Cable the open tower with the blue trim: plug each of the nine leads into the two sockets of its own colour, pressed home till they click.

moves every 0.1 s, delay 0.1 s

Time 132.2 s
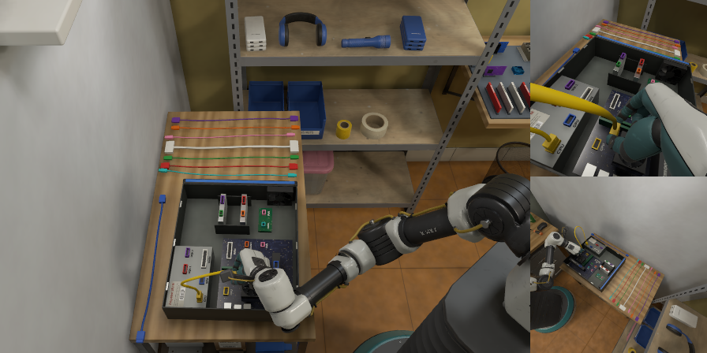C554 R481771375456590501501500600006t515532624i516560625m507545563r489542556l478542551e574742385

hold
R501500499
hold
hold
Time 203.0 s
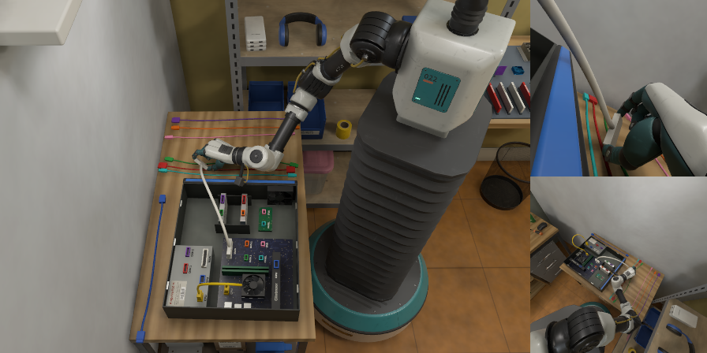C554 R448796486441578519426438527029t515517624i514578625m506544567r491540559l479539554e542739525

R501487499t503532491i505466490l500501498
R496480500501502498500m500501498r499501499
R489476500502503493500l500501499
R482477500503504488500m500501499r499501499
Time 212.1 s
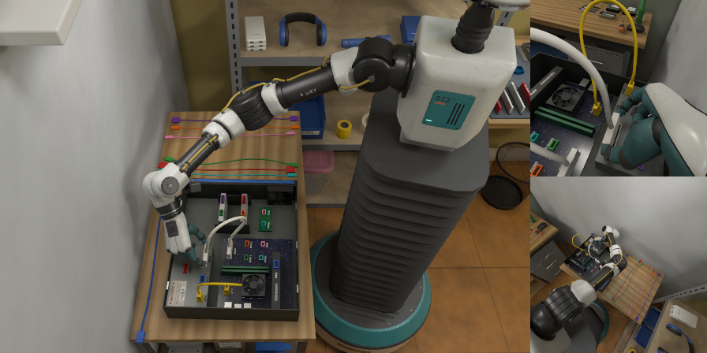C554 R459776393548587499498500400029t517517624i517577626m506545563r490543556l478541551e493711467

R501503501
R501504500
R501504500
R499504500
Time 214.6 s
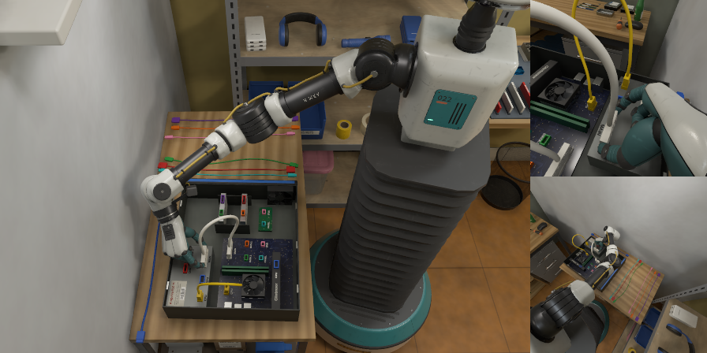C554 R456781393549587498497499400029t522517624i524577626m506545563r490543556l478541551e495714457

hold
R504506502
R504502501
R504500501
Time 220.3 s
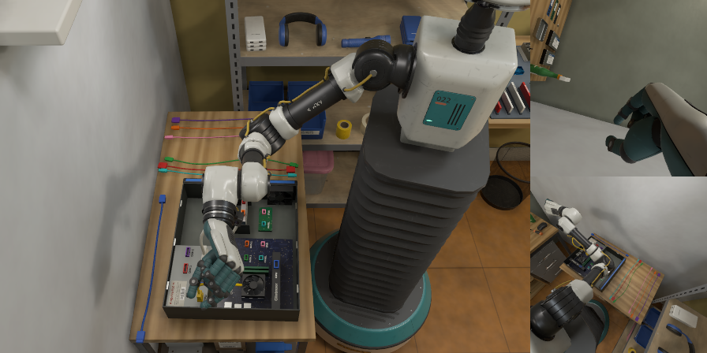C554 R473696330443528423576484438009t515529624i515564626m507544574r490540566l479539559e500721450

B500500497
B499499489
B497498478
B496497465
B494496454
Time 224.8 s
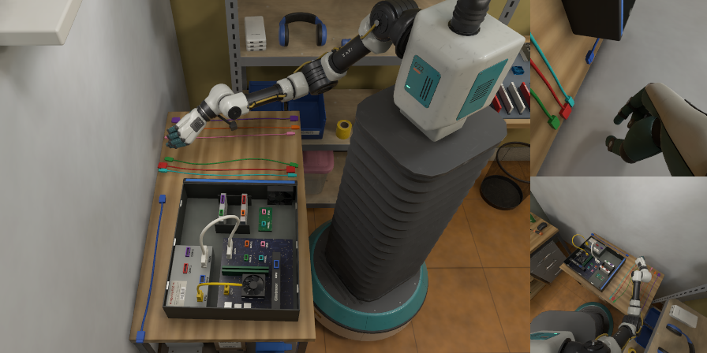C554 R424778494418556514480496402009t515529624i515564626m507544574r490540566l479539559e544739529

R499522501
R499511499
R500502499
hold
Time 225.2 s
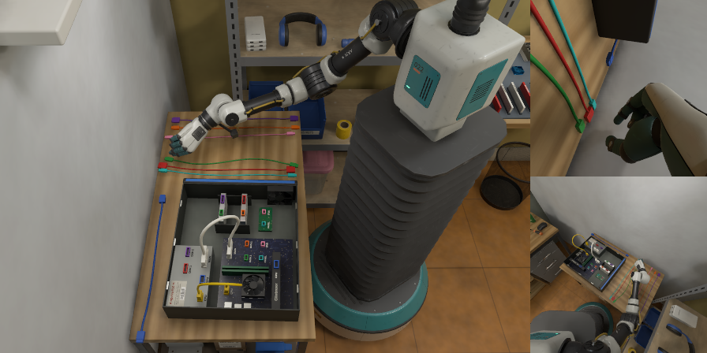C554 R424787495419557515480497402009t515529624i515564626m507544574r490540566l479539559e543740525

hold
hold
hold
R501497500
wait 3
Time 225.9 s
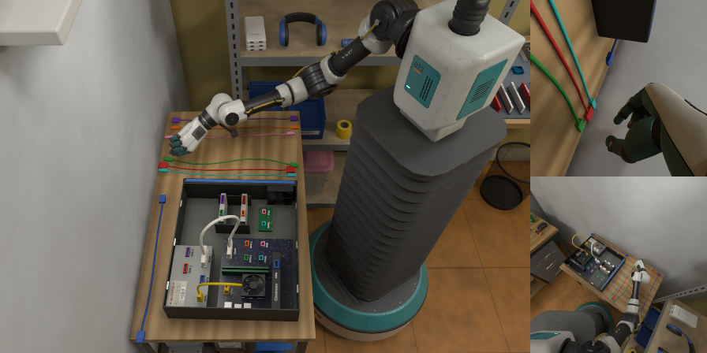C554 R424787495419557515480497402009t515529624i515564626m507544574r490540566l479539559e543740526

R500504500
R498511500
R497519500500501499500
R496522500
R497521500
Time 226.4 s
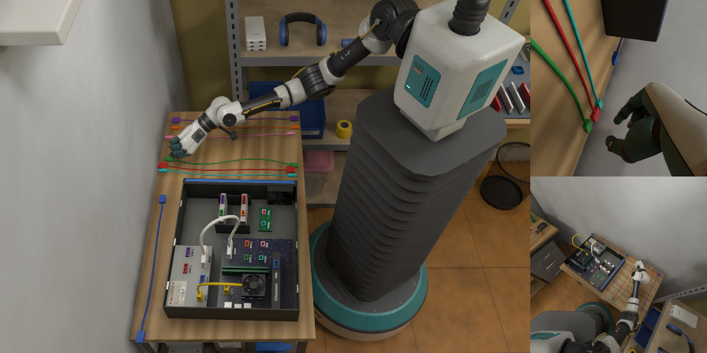C554 R423792495420558516479497402009t515529624i515564626m507544574r490540566l479539559e541739523

R497516500
R498511499
R499507499
R500504499
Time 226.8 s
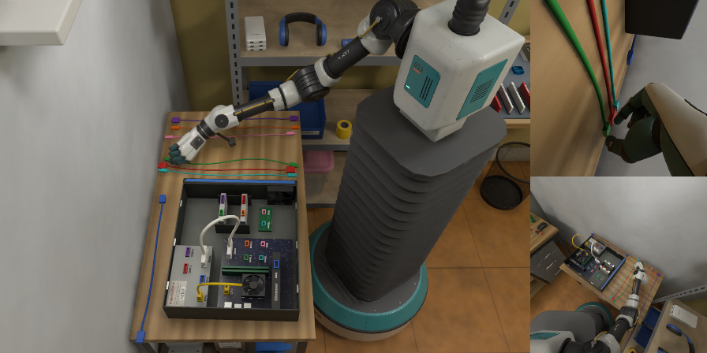C554 R421800495420558516479497402009t515529624i515564626m507544574r490540566l479539559e536737519

R500502500
hold
R502499500
hold
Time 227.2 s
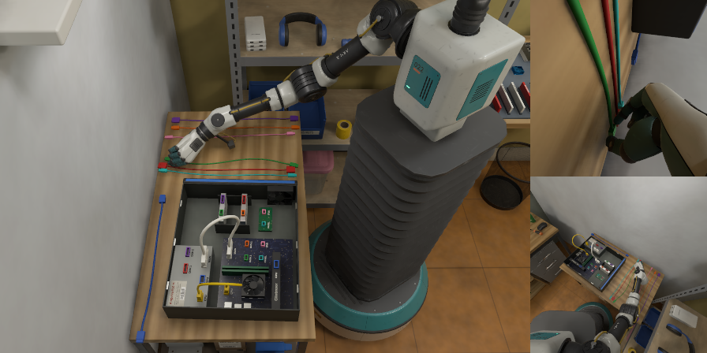C554 R420802495420558516479497402009t515530624i515564626m507544574r490540566l479539559e534736518

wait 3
R500497499t502499501
R499498499501500501500
R499499499
R500500499
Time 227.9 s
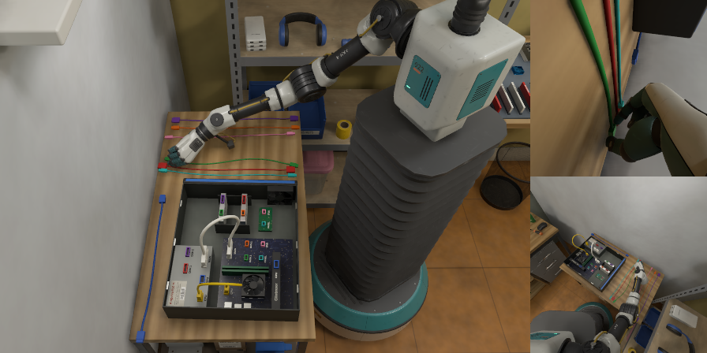C554 R420802495419557516479498402010t514529625i515564626m507544574r490540566l479539559e534736517

hold
Rt503500500
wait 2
R502500500
R502501500t504501499
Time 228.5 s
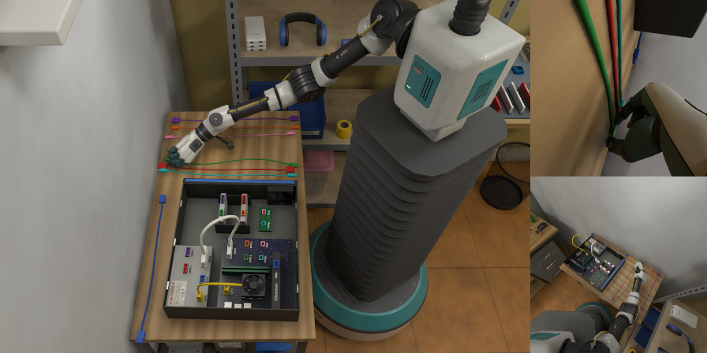C554 R420802495419557517479498402010t514529625i515564626m507544574r490540566l479539559e533735517

R502502500
Rt505501499
R502503499t502505500i501495500
Rt502504501
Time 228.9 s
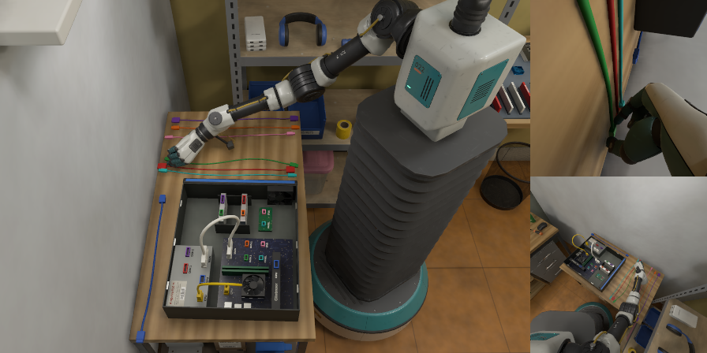C554 R420802495419556516479498402010t514529624i515564626m507544574r490540566l479539559e532735517

Ri501494500
Rt501505500i501493500
Rt501507499i501492499
Rt501505499i501492499
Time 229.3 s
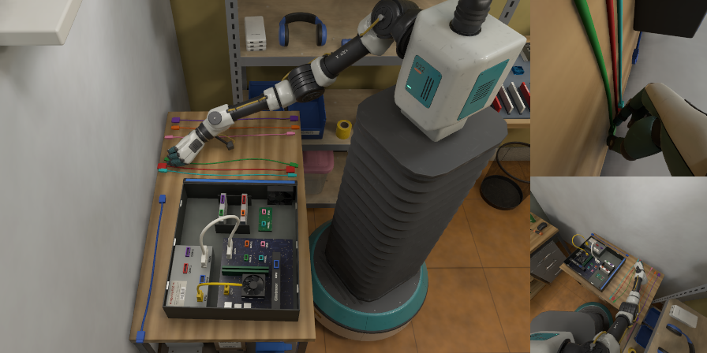C554 R419802495419556516479497402005t514532625i515561627m507544574r490540566l479539559e532735516

Rt501505498i501492497r500500499
Rt502509497i502488496m500500497r500500497l500500498
Rt502510497i502487495l501500497
Ri502487496m500500497r500500497
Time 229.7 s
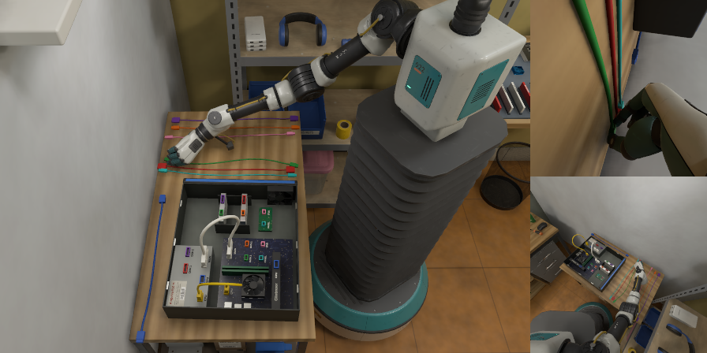C554 R419802495419556516479497402003t514534624i515560627m507544573r490540565l478539559e532735516

Rm500500497r500500497l501501498
Rm500500497r500500497l501501498
hold
R501499500500500500500m500500497r500500497l500500498
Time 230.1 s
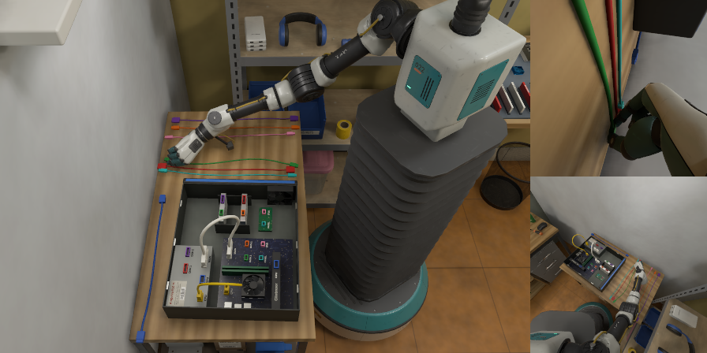C554 R419802495419556516479497402003t514534624i515559626m507544569r490540561l479540555e532734516

R502499501500500499500
R503497501m500500497r500501497l500500498
R503493501501500499500
R503488500m500500497l500501498
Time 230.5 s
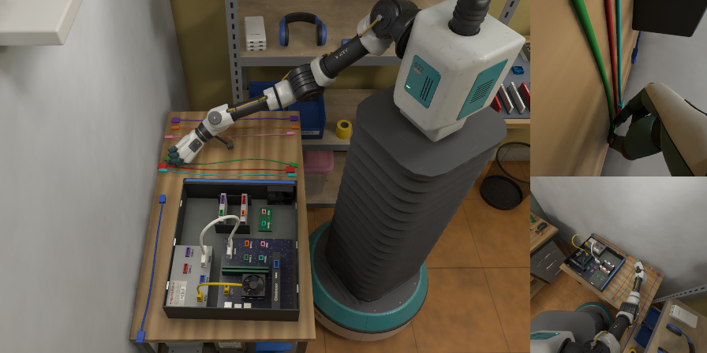C554 R419802495419557516479497402003t514534624i516559626m507544566r490540558l479540553e533735517

R502483499t501507498i502491497r499501499l500501499
R502485499t500505499i501493498m500500501r499501501l500501500
R502490500l500500502
R501495500m500500503r500500502
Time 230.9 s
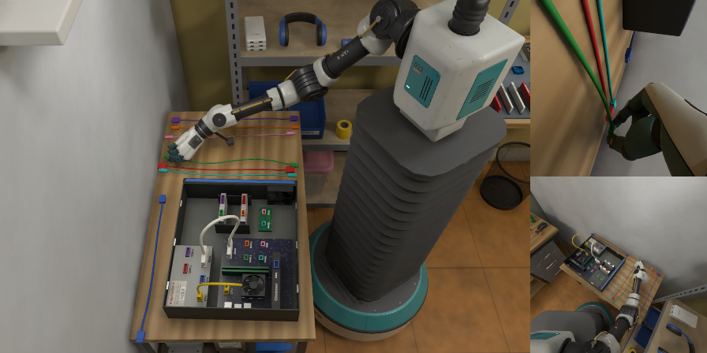C554 R420798495420557516479497402004t514533624i516558626m507544564r490541557l478541552e536737519

Rr500500502l501499502
R501498499
hold
R502495499
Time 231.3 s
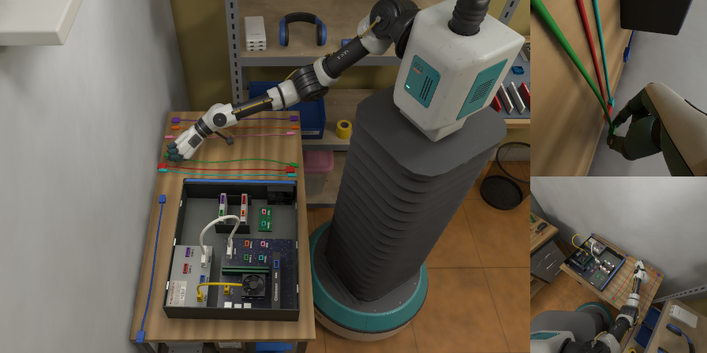C554 R420797495420557516479498402004t514532625i516558626m507544567r490541560l479540554e536737519

R503491499t501507498m500500501
R505485500
R508478500
R509470500499500498500
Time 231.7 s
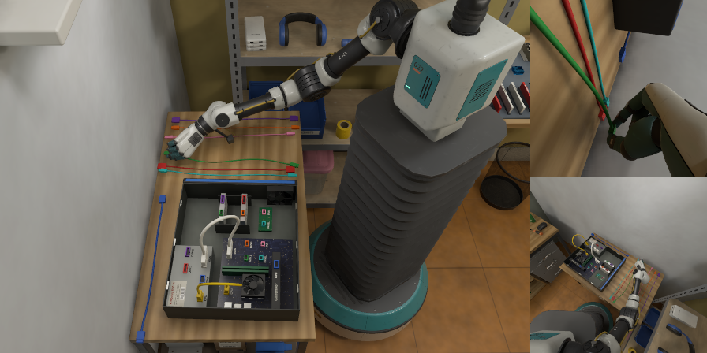C554 R421794495420557516479497402004t514533625i516558626m507544568r490541560l479540554e538738520

R509464500497501494500
R508462501494502488500
R507464503491502480500
R508465506490503475500t501507498i501492497
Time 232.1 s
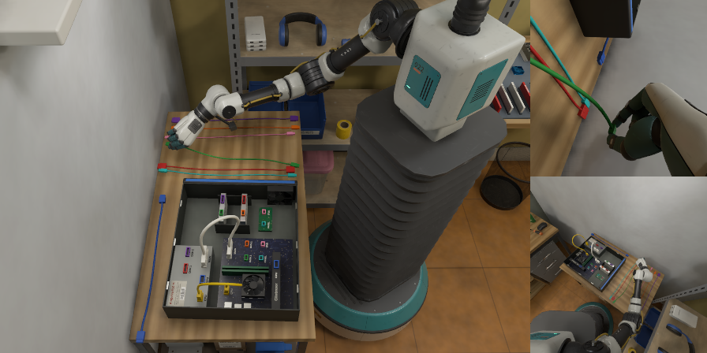C554 R424781496427567514477495403004t514533624i516558626m507544568r490541560l479540554e541738528

R512464507491504473500
R518462508493504472500t501509498i501491497m500500499r500500499l500500499
R522459509495505472500t502510497m500500498
R524461510497505474500t502511497i502490497m500500497r500501498l500501498
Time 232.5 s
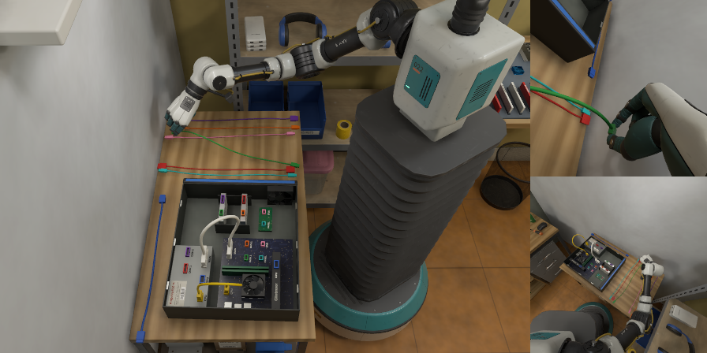C554 R431767499459591508469494405004t514532625i516558626m507544567r490541559l479540554e534729536

R523464511499505478500t502512497i502488496m500500497r500501498
R521471510501504482500t501512497i502487496r500501498l500501498
R516478507501503487500m500500498r500501498
R511486504501502492500
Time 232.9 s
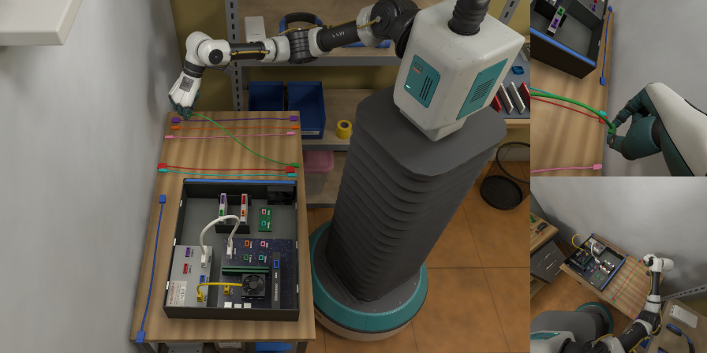C554 R440755503487599510463504407003t514533625i516558626m507545564r490542557l478542552e529721542

R505492502500501496500t501509498i501491497
R502497500500500498500t501506499i501494498m500500501r500500501l501500501
Rt501507498m499500502r500499502l501499502
Rm499500503r500499502
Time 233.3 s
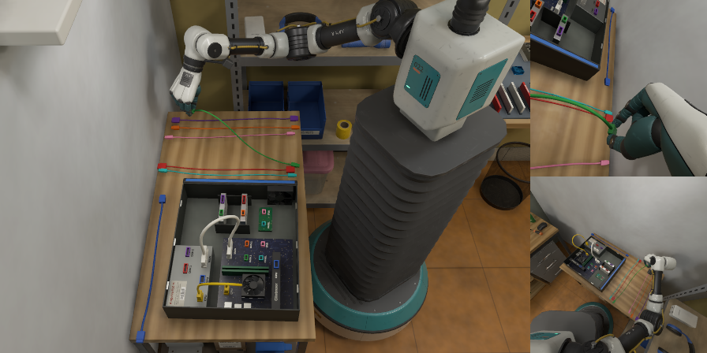C554 R442752505493599510462507408004t514532625i516558626m507545564r490543557l478542552e528718543

Rr500499502l500499502 B500500501
B501501509
B504504523
B506506539
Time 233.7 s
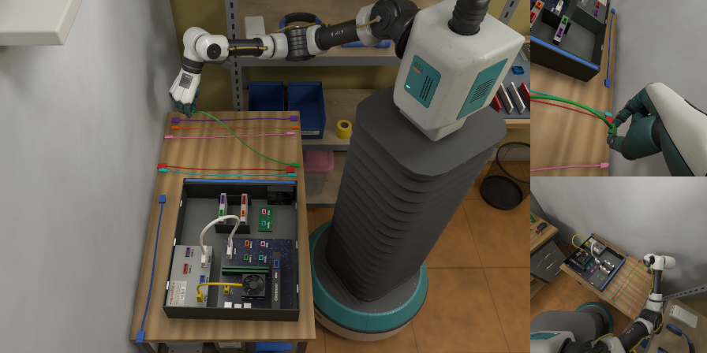C554 R442752502492599510463507407004t514533625i516559626m506545566r490542559l478540554e527718542

B508508552
B510510563
Rm500499501 B511512571
B511513575
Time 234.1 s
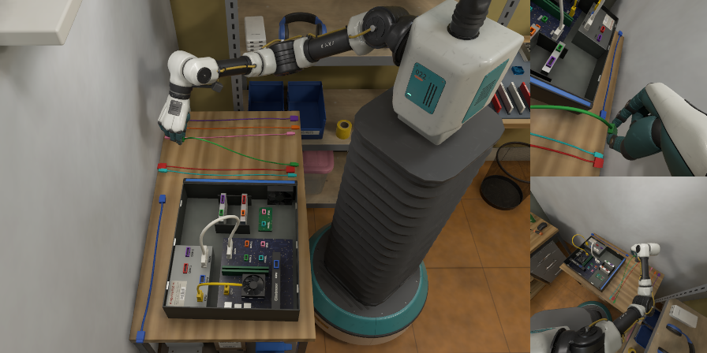C554 R437753470491599509478507403004t514533625i516559626m506544566r490542559l478540554e517719526

B511513576
B511512573
B509510566
B508509556
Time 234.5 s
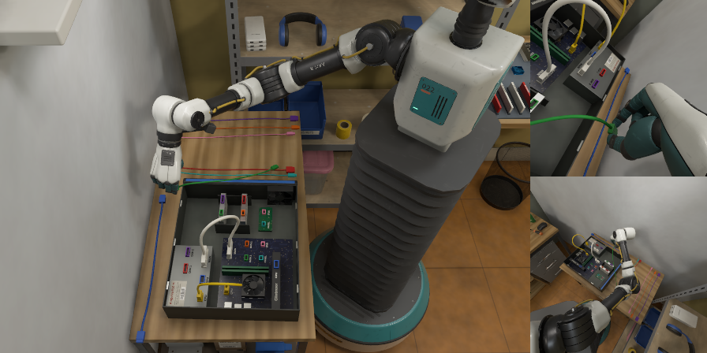C554 R440753426489599507500507400003t514533625i516559626m506544567r490542559l478540554e506719498

B506507543
B505505529
B502502514
hold
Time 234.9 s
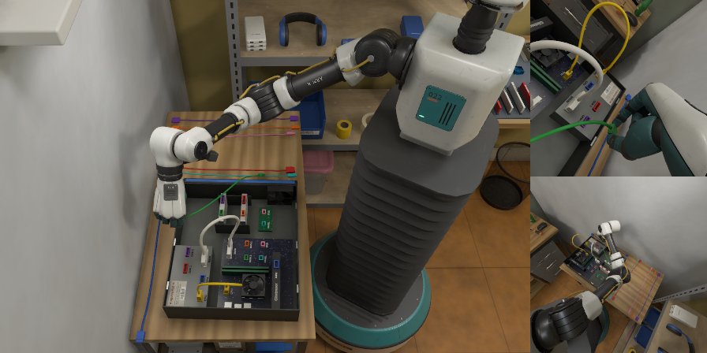C554 R445753404488599506511507401003t514533625i516558626m506544567r490542559l478540554e502718480

hold
hold
hold
hold
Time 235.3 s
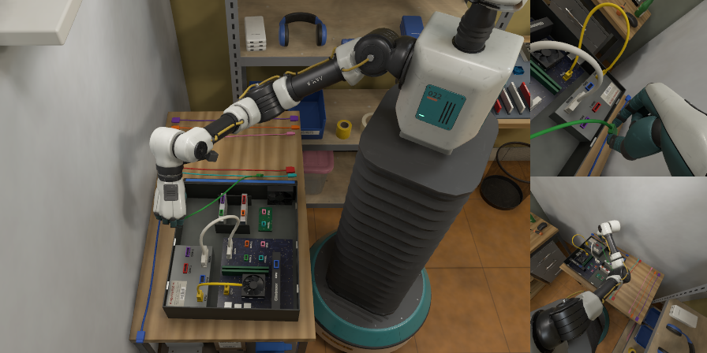C554 R445753404488599506511507401003t514533625i516558626m506544567r490542559l478540554e502718479

hold
hold
hold
R504501506500500497500
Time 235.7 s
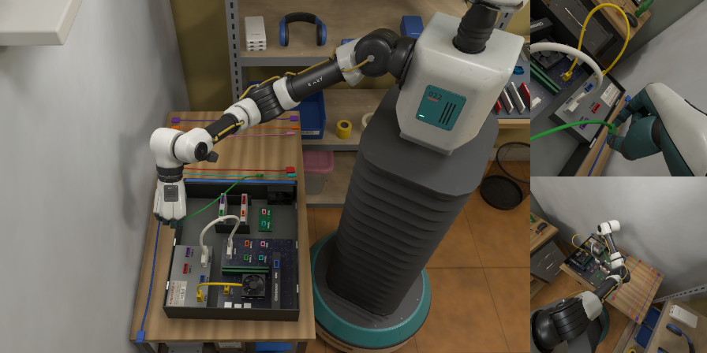C554 R445753404488599506511507401003t514533625i516558626m506544567r490542559l478540554e502718479

R507505512500501493500
R510508519501501487500
R513509525501502483500
R516508531500503479500
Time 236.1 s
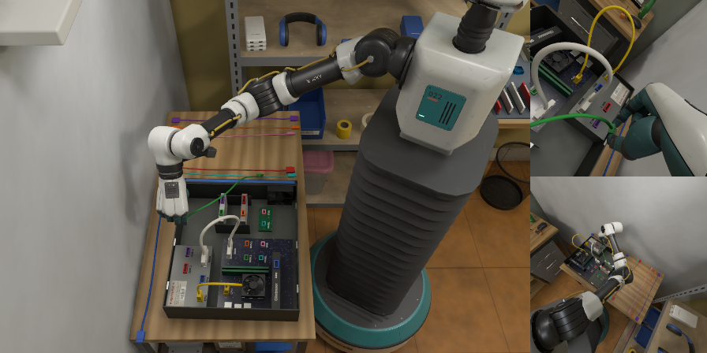C554 R448756409501600506511506401003t514533625i516558626m506544567r490542559l478540554e501717483

R519505535500504477500
R518498534499505476500t502507498i501492498
R517493531498506477500t502508498i501491497
R516493526498506479500t502509498i501490497m500501499r500501499l501501499
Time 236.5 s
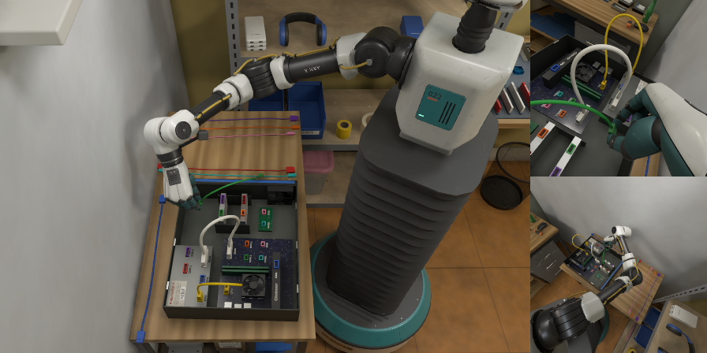C554 R456757423533594505506503400003t514533624i516559626m506544567r490542559l478540554e499709493

R515497521498506483500t502511497i502489496m500501498r500501498l500501498
R513504513499504488500t501510497i501491497m500501497
R510509506499502494500t501507498i501494498m500500499
R507507501m500500501r500500501l501499501
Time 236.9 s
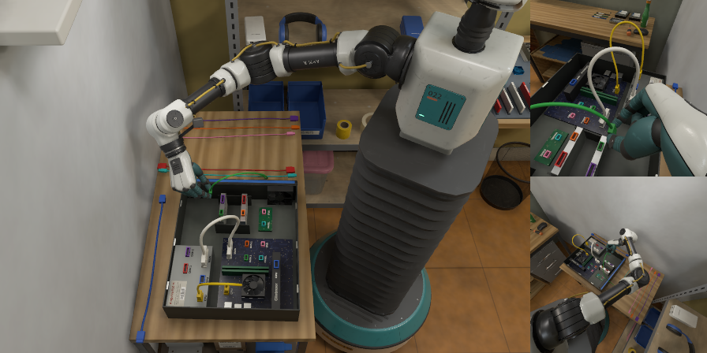C554 R462757430552585500499500400004t515533625i516558626m506545565r490542558l478541552e498702501

R503502500i501493498m500499502
Rr500499502
hold
hold
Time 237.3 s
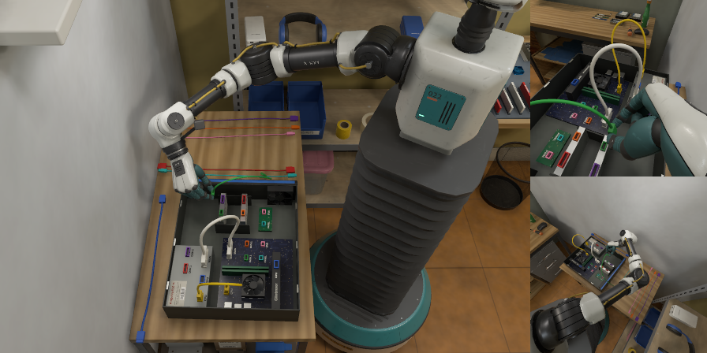C554 R463759430553585499499500400003t515533624i516559626m506544566r490542559l479540553e498703501

hold
R502499500
hold
hold
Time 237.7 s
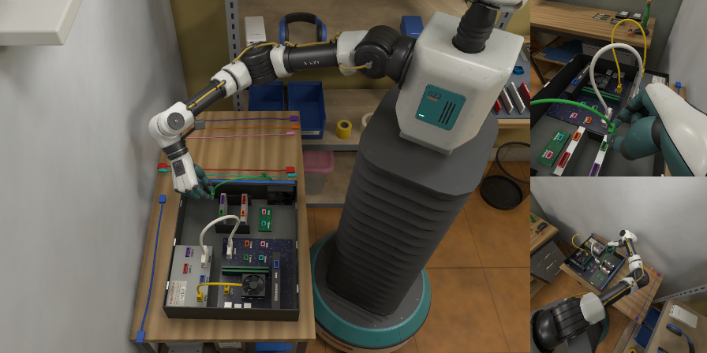C554 R463759430553585499499500400003t515533624i516559626m506544566r490541560l479540553e498703501

hold
hold
hold
hold
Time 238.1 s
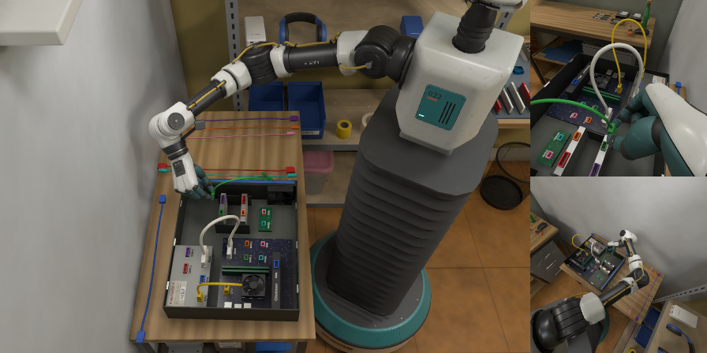C554 R463759430553585499499500400003t515533624i516559626m506544566r490541560l479540553e498703501

hold
hold
R500508499500501497500
R500518499500501494500
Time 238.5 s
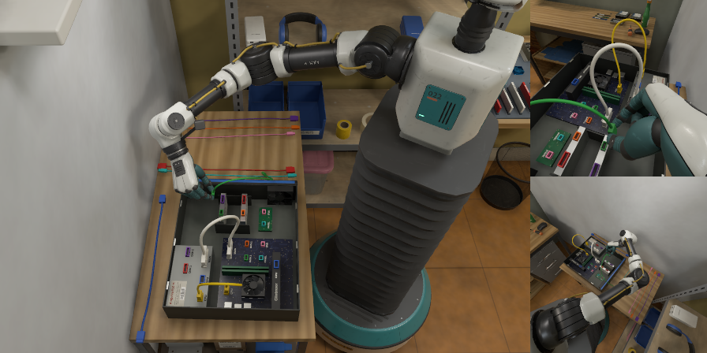C554 R463759430553585499499500400003t515533624i516559626m506544566r490541560l479540553e498703501

R500524499500501493500
R500523499500501493500
R500524499499501493500t500506498m500500501l500500501
R501522499499501493500
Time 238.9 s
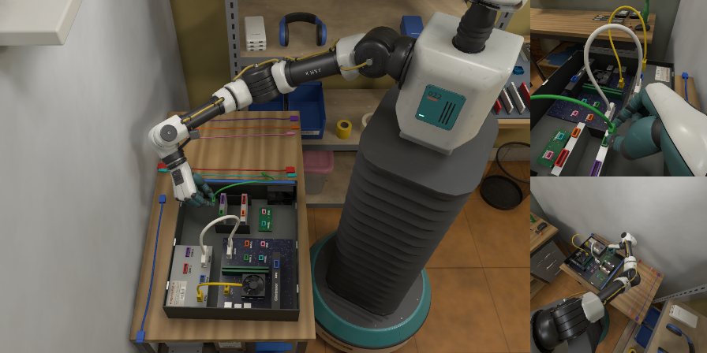C554 R462769430562579498497500400003t515533624i516559626m506544567r490541560l479540553e500712492

R502515500500500496500
R503508500
hold
hold
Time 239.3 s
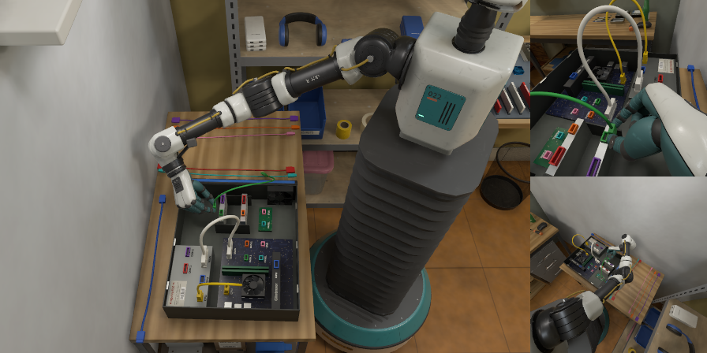C554 R462776430566575497497499400003t514533624i516558626m506544567r490541560l479540554e500716482

hold
hold
hold
hold
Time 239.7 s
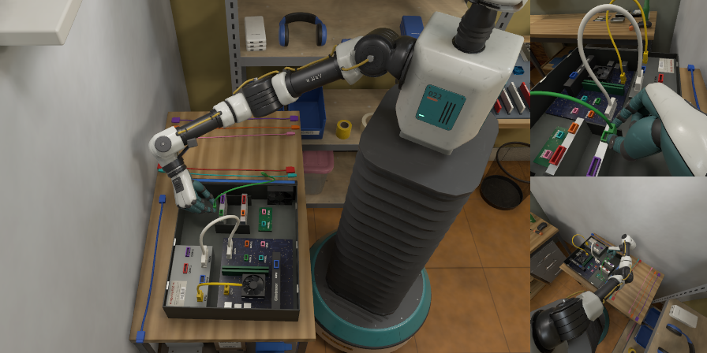C554 R462775430565576498497499400003t514533624i516558626m506544567r490541560l479540554e501716482

hold
R510499500501501500500
R517500500
R516500501
hold
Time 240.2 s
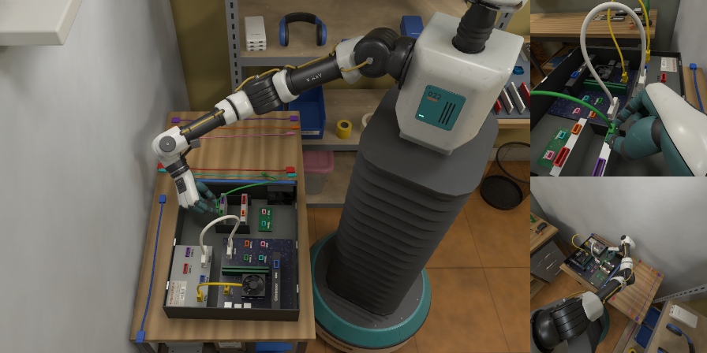C554 R465776430565576498496501400003t514533624i516558626m506544567r490541560l479540554e502717487

hold
R501498499
hold
hold
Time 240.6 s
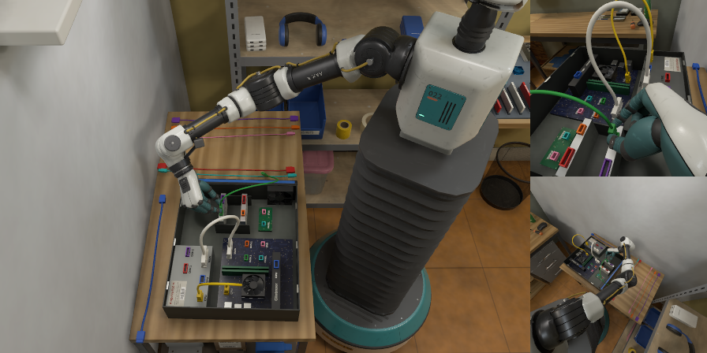C554 R467776430565576498496500400003t514533624i516558626m506544567r490541560l479540554e502717489

hold
hold
R502498499
hold
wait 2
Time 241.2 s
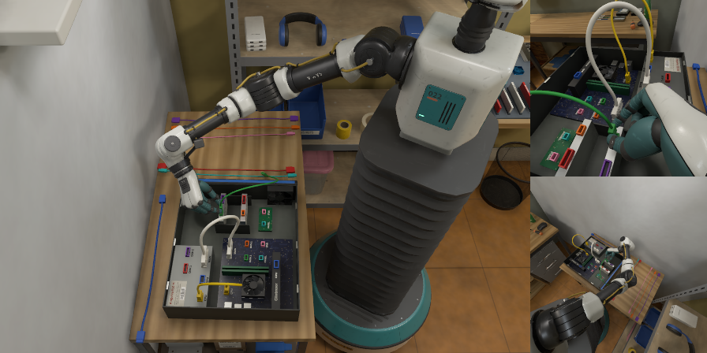C554 R467776430566576498496500400003t514533624i516558626m506544567r490541560l479540554e502717489

R501500501
R501501501
R502502500
R502502500
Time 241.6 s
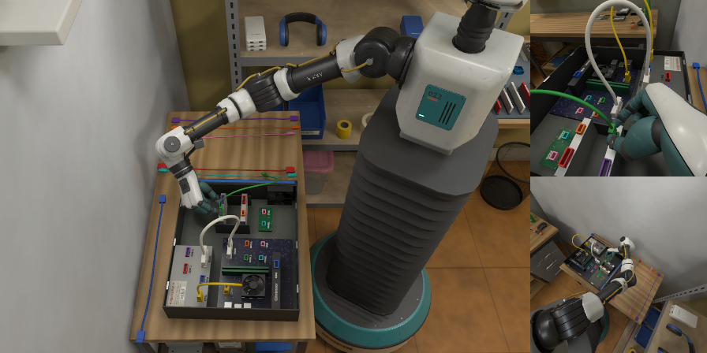C554 R467777430566575498496500400003t514533624i516558626m506544567r490541560l479540554e502717488

R501502500
R501502500
R502503500t500508499i501492498
R502503500t500509498i501491497m500500499r500500499l500500499
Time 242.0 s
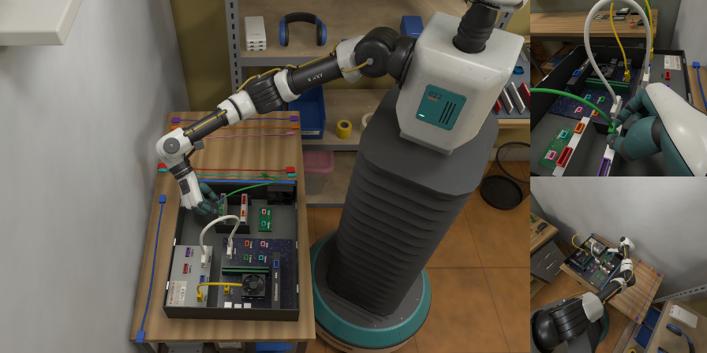C554 R467778430565576498496500400003t515533624i516558626m506544567r490541560l479540554e502718487

Rt500510498i502490497m500501498r500501498l500501498
Rt500511497i502489496m500500497
Rt500512496i502488496m500500497r499501498l500501498
Rm500501498r499501498
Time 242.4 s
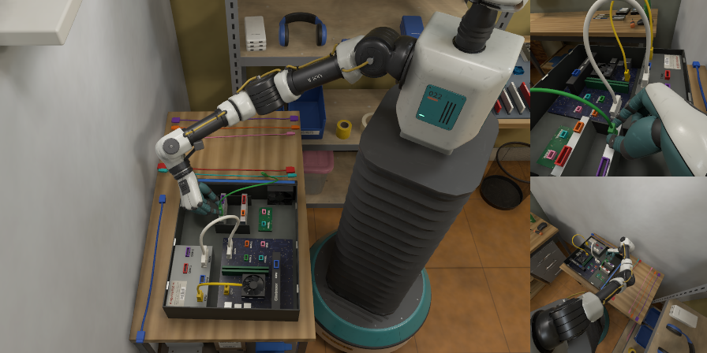C554 R466778430565576498496500400003t515533625i516558626m506544565r490542558l478541552e502718486

Rt500517494i502484494m500501499
R503503500t502528489i505473488m500500501r500500501l501500501
R503505500t504538481i508463478m500500501r500500501
R503506500t504538481i508463478m500500499r500500499l501500500
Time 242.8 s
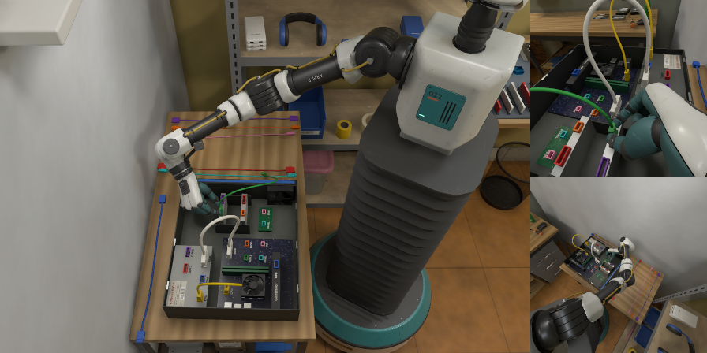C554 R466779430565576497496500400002t515534624i516557626m506545564r490543557l478542552e502718486

R503507501i508463478l500500499
R503507501
R503507501
R503509500
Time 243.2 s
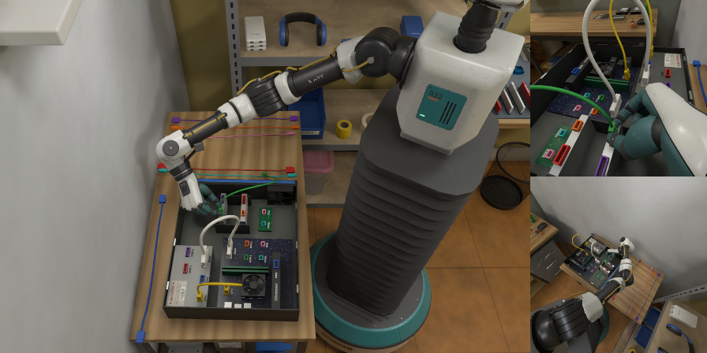C554 R466780430565576497496500400002t515534624i516557626m506545563r490543556l478542551e503718485

R503510500t505537481
R504510501
hold
hold
